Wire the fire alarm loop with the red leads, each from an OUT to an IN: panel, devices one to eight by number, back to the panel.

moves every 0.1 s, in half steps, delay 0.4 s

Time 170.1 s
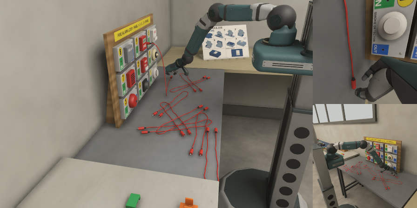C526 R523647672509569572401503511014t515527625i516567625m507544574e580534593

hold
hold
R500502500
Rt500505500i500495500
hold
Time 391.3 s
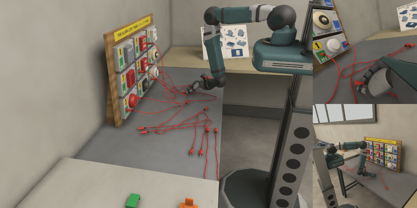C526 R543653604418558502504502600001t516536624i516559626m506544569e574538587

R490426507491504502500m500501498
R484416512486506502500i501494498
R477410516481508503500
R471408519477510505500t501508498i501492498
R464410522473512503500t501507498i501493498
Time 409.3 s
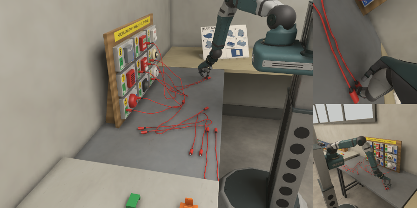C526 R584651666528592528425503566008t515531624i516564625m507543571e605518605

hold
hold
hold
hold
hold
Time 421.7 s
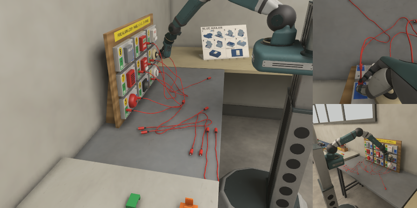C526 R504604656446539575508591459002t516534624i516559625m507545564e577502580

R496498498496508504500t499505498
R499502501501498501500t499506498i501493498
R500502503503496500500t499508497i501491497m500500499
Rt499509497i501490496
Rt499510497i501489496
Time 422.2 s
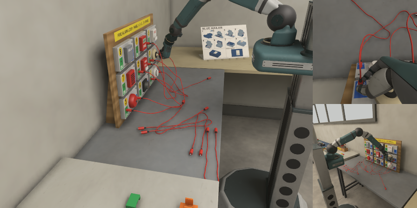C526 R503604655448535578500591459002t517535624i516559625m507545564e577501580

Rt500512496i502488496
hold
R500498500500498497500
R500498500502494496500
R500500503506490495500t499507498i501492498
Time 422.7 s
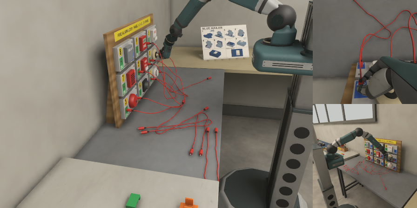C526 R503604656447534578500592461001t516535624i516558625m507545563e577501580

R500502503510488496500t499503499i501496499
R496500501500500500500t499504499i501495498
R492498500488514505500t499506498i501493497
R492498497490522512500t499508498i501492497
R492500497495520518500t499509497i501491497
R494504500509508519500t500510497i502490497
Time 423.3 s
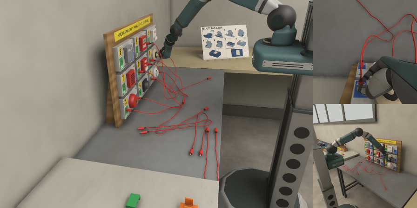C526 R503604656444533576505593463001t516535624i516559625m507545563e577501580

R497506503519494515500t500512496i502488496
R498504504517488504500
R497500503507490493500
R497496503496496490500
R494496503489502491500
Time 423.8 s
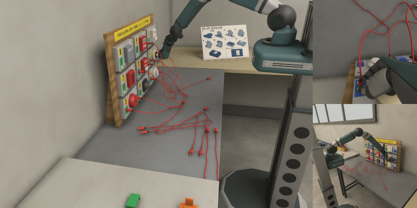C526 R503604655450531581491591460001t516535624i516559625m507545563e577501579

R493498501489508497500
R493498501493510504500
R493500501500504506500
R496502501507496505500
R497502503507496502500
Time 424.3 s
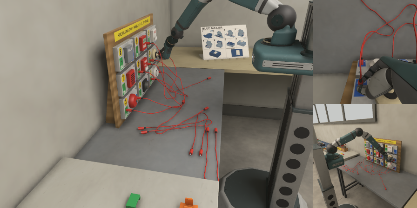C526 R503604656446528579495593464001t516535624i517558625m507545563e577501580

hold
hold
hold
R498502504512486495500
R501502504519478491500
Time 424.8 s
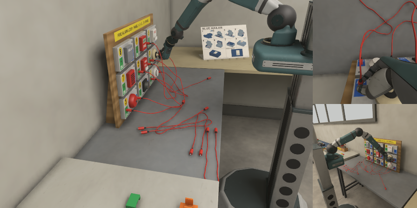C526 R503604656447526580492593464001t516535624i517558625m507545563e577501580

R497500503503492494500
R492496500485512498500
R490496498484518506500
R492500500495514513500
R496504501511500512500
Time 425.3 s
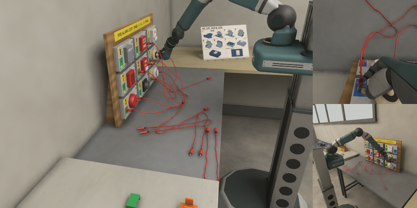C526 R503604656441522577498596471001t516535624i517558625m507545563e577501580

R497504506521488508500
R497502506516488499500
R497498503503492492500
R494496503493498490500
R493496501488504492500
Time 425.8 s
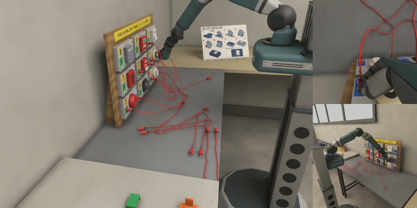C526 R502604655446523581490594467001t516536624i517558625m507545563e576501580

R492498500489510499500
R492500500493510507500
R494500503503502506500
R496500504508494503500
hold
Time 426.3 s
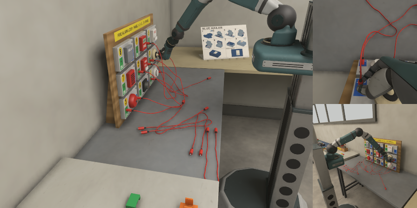C526 R503604656443525578496595468001t516536624i517558625m507545563e577501580

R494500503503498500500
R494500503
hold
hold
R494500503504500504500
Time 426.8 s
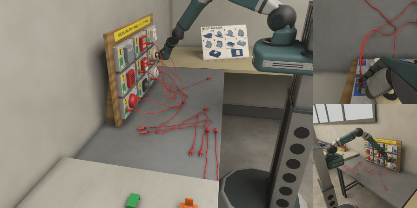C526 R502604656444522580493595468001t516536624i517558625m507545563e577502580

R494500503508498509500
R494500503510494502500
R496500504506492495500
R496498504498496491500
R494496503491500490500
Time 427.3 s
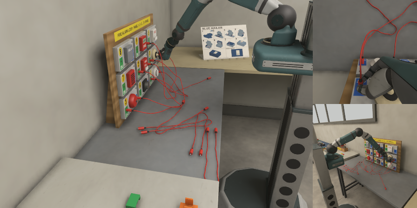C526 R503604656443521580492595470001t516536624i517558625m507545563e577502580

R492496500486510497500
R492496500487516507500
R493500501498506507500
R496502504510492502500t501511496i501489496
R496502504511492501500
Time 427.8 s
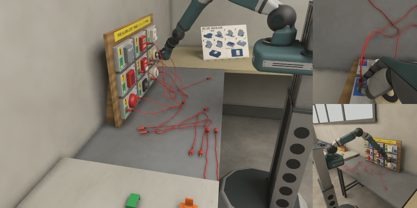C526 R503604656441523578497595470001t516536624i517558625m507545563e577501580

hold
hold
hold
R494498503499498496500
R494496503496498493500
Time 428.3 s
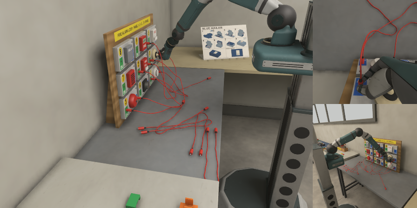C526 R502604656442521579494595470001t516536623i516558625m507545563e577502580

R494496503496502498500
R493498501497508506500
R493502501502506511500
R496502501509500510500
R497502503511492501500
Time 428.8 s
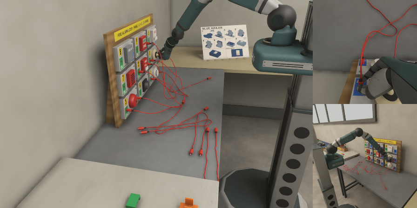C526 R502604656442524578497595469001t516536623i516559625m507545563e577502580

R497500503509490495500
R497498503502494493500
R494496503495500494500
hold
R496498501497502500500
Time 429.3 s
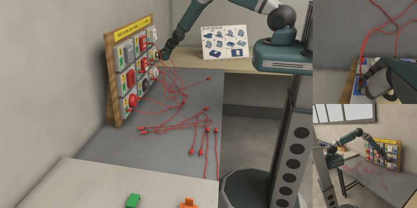C526 R502604656442518579492596472001t517536623i516559625m507545563e576502580

hold
hold
R497500503t499508498i501491498
R499500501t500503499i501497499
Rt500499500i500501500
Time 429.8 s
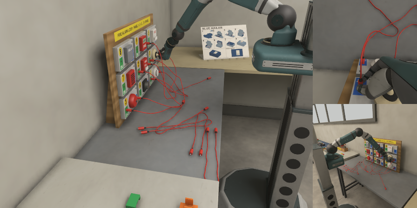C526 R502604656441522578496595471001t517536623i516559625m507545563e577502580

R499500501t500497500i500503500
R506502503504498502500t500497500
R514502503507496502500i500502500
R521502500508496500500
R521502497510494499500
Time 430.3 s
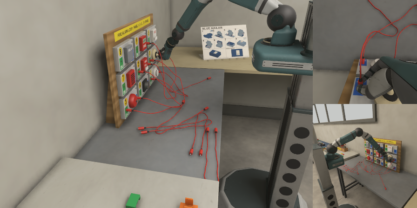C526 R502604656441522578496595470002t517535623i516560625m507545563e577501580

R516502499507496499500
R508502500504498499500
R506502500t499498500i499501500m500498503
R503500500t499497501i499502500m500499507
Rm499499507
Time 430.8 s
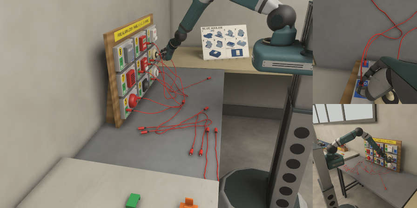C526 R505604656439517577496597476006t517532623i516563625m507545563e578500580

Rt499498501m499500503
Rt499499500m500500502
Rm500500502
hold
R500504500m500500502
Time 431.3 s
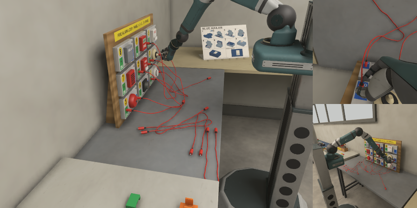C526 R507605656438515577497598479009t516530624i515565625m507543569e578500581

R500508503501500501500t500505500i501496500m500501503
R500506503
Ri500496500
Rt500504500i500496500
Rt500502499i500497499
Rt500507498i501493498m500500498
Rt500501500i500498500m499500500
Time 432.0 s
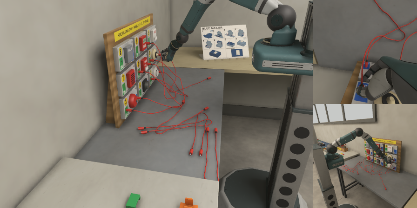C526 R507606656438515577497598479006t515532624i516562625m507543573e578501581

Rt500506499i501494499m500500499
Rt501510497i502490497m500500497
Rt501511496i502489496
Rt501511496i502489496m500500497
R497496500t501511496i502488495m500500497
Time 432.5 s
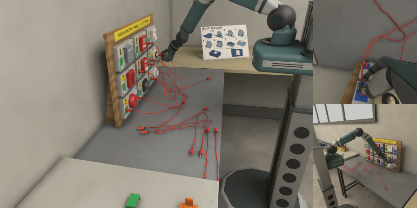C526 R507606656438514577497598479000t515537623i516557624m506544573e578501581

R493494498t501512496m500500497
R489494499m500500497
R484494504499500499500i501488495m500500497
R481494506m500500497
R477494507499500501500m500500497
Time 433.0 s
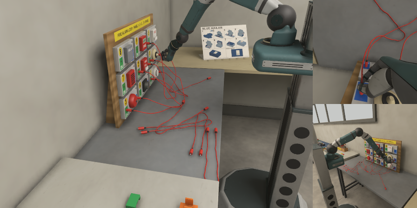C526 R507605656438515577497598479000t516539623i517555624m506544569e578501581

R474494507
R473494509
R477496508m500501499
hold
hold
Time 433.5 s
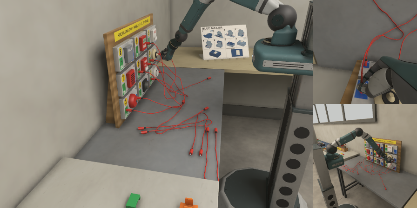C526 R506605656438516577497597477000t518538623i516555624m506544565e578501581

R481494509
R483494508
R487496507
R493496504
R499498501501500501500
R503498500i502488496
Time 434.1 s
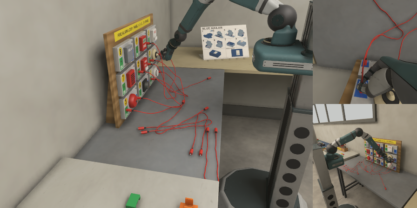C526 R504605656438517577497597477000t518538623i516555624m506545563e577502580

R503498500t499506498i501494498m500500502
Rt499497500i500503500m500499505
Rt499490501i499509501m500499506
R501500501t499490501i499510501
R501500501500500500500
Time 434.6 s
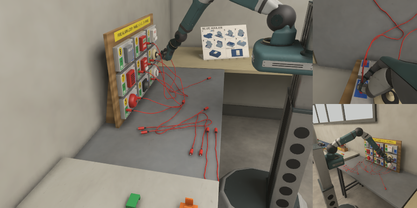C526 R505604656438516577497597477000t517538623i516555624m506545563e578501580

R500500500i499503500m500500502
Rt500499500m500500502
Ri500499500m500500502
Rm500500502
Rm500500502
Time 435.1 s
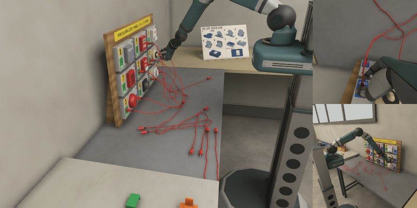C526 R505604656438516577497597478011t515529624i515566625m507544569e578501580

Rm500500502
Rm500500502
R503500497
R513498485
R528494474
R544492471500502500500
R556490473500504500500
R571490473499506501500
R580490475497510503500i500501500
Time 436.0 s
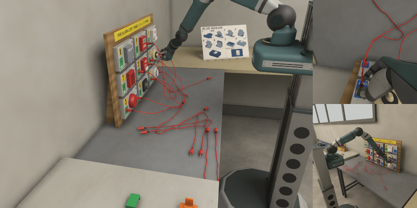C526 R506604655438516577497597478011t515528624i515565625m507544574e578499580

R581496482494518508500
R578504491489528515500t500498500i500502500
R571512497482538525500
R566518504479546533500t500497500i500503500
R565522509477550537500
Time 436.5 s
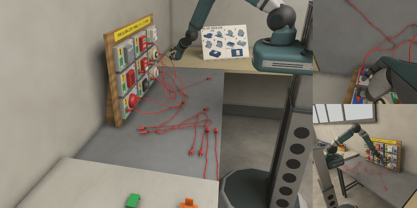C526 R523602647442516580494597477011t515528624i515565625m507544574e584489578

R565522511474552540500t500497500i500504500
R563522513474554543500
R563524513474554543500t500497500i500503500
R563526513477554543500
R563532513477552543500t500498500
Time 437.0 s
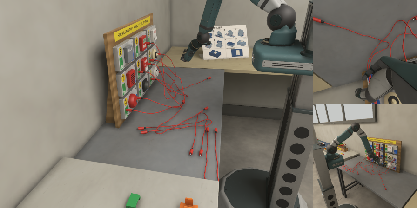C526 R542605647466518592465589470015t515526624i515568625m507544574e589487580

R563540513478552544500t500498500
R564548514480554546500
R564558514480554546500
R563564516480552546500
R563566516484550545500
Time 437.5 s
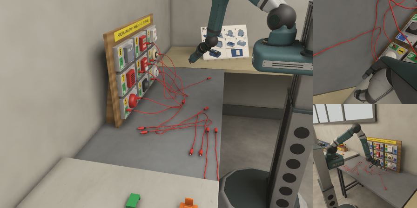C526 R562613650507537593418555484021t515522624i515572625m507544574e594490587

R559566514487544539500
R546566509490532528500
R531558504496520517500
R515532502498508507500
R504510502
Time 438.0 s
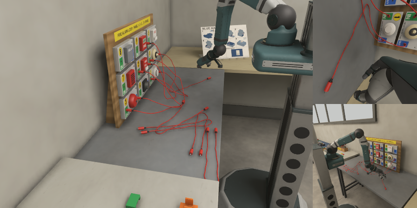C526 R580630654528561574404515523022t515521624i515572625m507544574e600503598

R500500500500500500500
hold
hold
R501496501497502503500t500502500i499499500
R505478509484516515500t500503500i500497500
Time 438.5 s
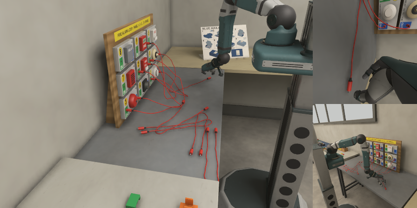C526 R588642655530569566408503539022t515521624i515572625m507544574e603514604

R509460516470532527500t501508499i501493499m500500498
R511452517463540531500t500505500i500494500m499500500
R512454519463544531500t500504500
R512466519465546530500t499503500i499497500m500500501
R513482520466546528500t500502499i500497499
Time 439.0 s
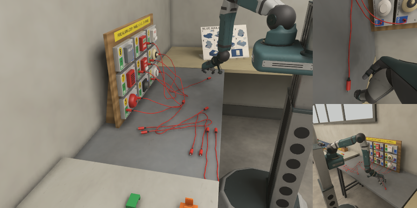C526 R588639656530576558412499547019t515523624i515571625m507544574e604511603

R512502519469544526500t500507498i501492498m500500498
R512518516475540523500t500501500i500498500m500500501
R509536510484528515500t501506499i501494499m500500499
R505546506493514507500t501510498i501490497m500500497
R501534501t500498501i500503501m500500501
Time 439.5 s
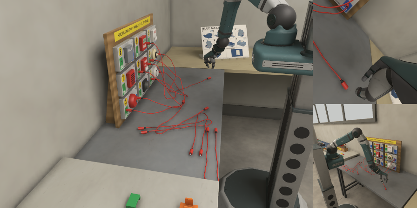C526 R591631659520596517439498579009t515529624i515564625m506544574e610498600

Ri499507502
R500500500500500500500m500500502
Rm500500501
hold
hold
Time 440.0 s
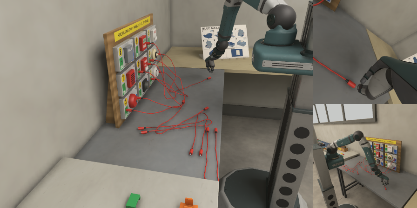C526 R592640661513599504454503589001t516535623i516558624m506543573e611505603

R494522503500498500500
R487544504
R487548504500498500500
R491540502
R496530501
R497522500
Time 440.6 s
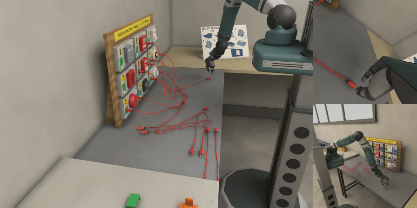C526 R592642661513599504454503589008t515530624i515563625m506543574e611506604

R500512500
hold
Ri500502500
Rt500505500i500496500
hold
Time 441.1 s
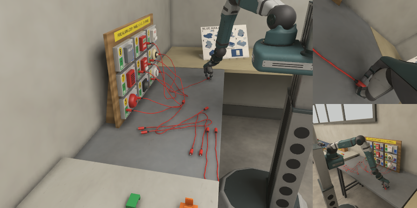C526 R590652662513599504453503588008t515530624i515563625m506543574e609516606

Rt500505500
Rt500504500i501495500
Rt500499500
Rt500502499i501496499m500500499
Rm500500497
Rt500505499i500496499
